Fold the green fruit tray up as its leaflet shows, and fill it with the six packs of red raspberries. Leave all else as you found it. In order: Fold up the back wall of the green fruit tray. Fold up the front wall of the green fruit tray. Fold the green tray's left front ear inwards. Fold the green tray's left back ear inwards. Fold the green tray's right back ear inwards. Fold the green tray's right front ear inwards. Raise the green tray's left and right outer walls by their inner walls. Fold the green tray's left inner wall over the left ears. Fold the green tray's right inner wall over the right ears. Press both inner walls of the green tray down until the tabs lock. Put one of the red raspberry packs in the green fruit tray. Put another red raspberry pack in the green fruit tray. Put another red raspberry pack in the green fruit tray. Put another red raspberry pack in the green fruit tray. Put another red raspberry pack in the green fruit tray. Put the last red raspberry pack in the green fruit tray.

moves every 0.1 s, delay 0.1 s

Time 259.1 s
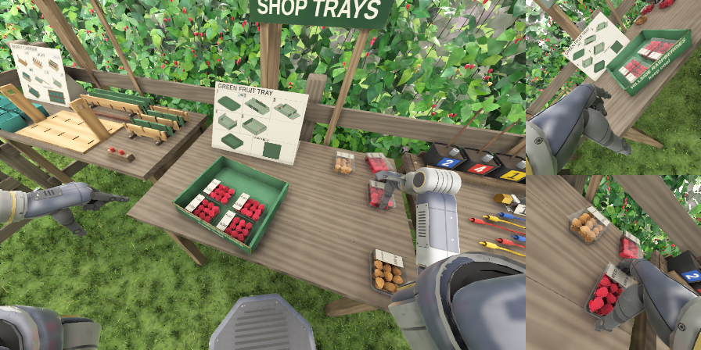C549 R609637347500600499529501596096t516486622i521611621m504608625r488609620l472604603e593622255 L394605307509599511437514423072t515512623i515395624m506456575r490460567l478461560e377568208 E494549

hold
hold
Rt497505501i500496502m501492502r501496501
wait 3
R500478499e513491504
R499457499e523481510
R491451500501498500500t497505501e522479515
R480458502501494501500e517482517
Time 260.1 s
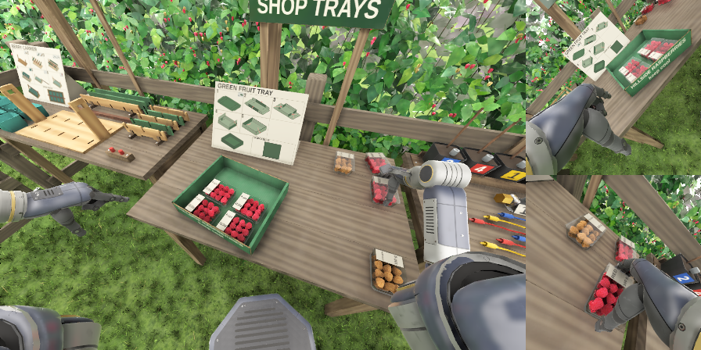C549 R609627347500600500529500596096t515486622i521611621m504608625r488609620l472604603e597618257 L394605307509599511437514423072t515512623i515395624m506456575r490460567l478461560e377568208 E494549

R466474505500490500500e508489516
R454490507500487500500e499496515
R449498507500486500500e496500514
R449499506500486500500
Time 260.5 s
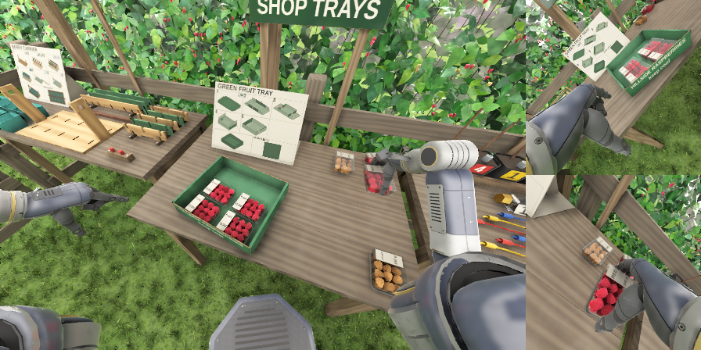C549 R595616349500600500515500599096t515485622i521611621m504608625r488609620l472604603e601613263 L394605307509599511437514423072t515512623i515395624m506456575r490460567l478461560e377568208 E494549

R450499506500486500500
R450499507500486501500
R449499507500486501500
R449499507500485500500e495495521
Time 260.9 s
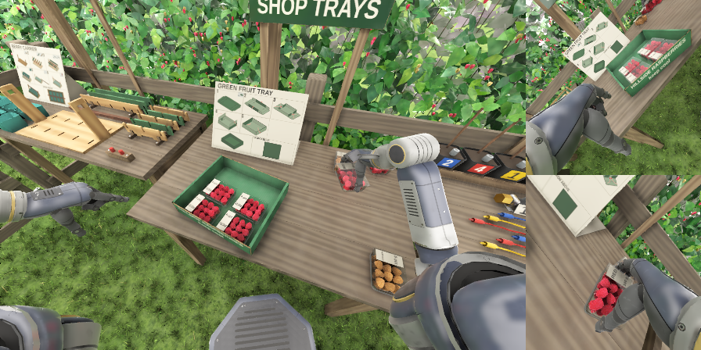C549 R572615352500600500494500600096t515485622i521611621m504608625r488609620l472604603e599613271 L394605307509599511437514423072t515512623i515395624m506456575r490460567l478461560e377568208 E494549

R450499507501485500500t499505501i499497501r500495502e494493522
R451499507501486500500e491494523
R450499506500486501500e489493525
R449499506500486501500e487492526
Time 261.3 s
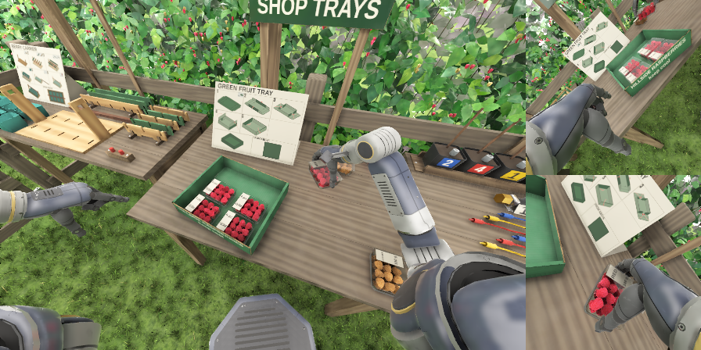C549 R547615356500600500469500595096t515485622i521611621m504608625r487609621l472604603e594609284 L394605307509599511437514423072t515512623i515395624m506456575r490460567l478461560e377568208 E494549

R450499507500486500500r501494502e485491528
R450499507500486500500e483491527
R450499506501486501500e481490526
R450499506501486501500e480490525
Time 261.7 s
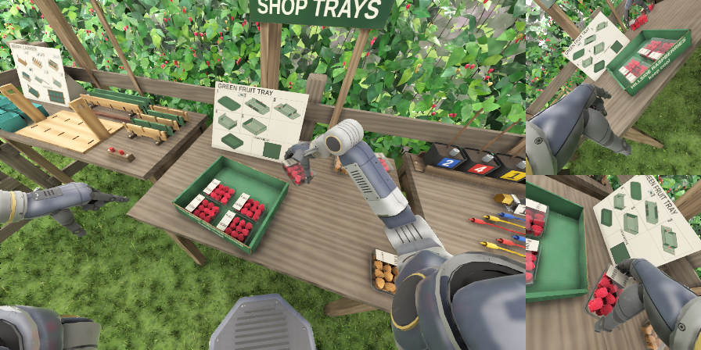C549 R527615359500600499451501587096t516485622i521610621m504608625r487608621l472604603e589606294 L394605307509599511437514423072t515512623i515395624m506456575r490460567l478461560e377568208 E494549

R451499507501486500500e477489525
R451499507500486500500e474487525
R450499506500486501500e472487523
R450498506501486501500e470487521
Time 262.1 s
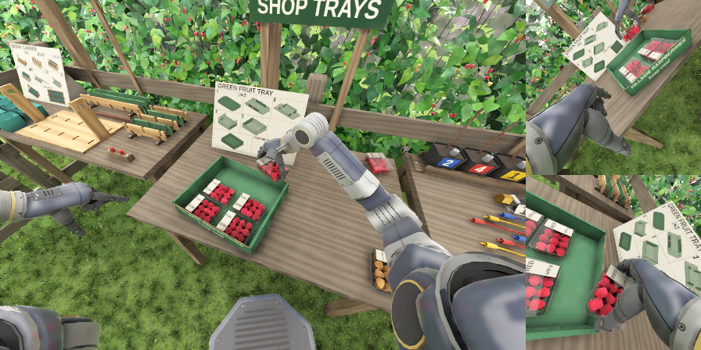C549 R501615363500600499431501573096t516485622i521610621m504608625r488608621l472604603e575599307 L394605307509599511437514423072t515512623i515395624m506456575r490460567l478461560e377568208 E494549

R451498507501486501500e467486520
R451499507501486501500e465485518
R451499507500486500500
R454498506500487500500t497506501i501497501r500494502
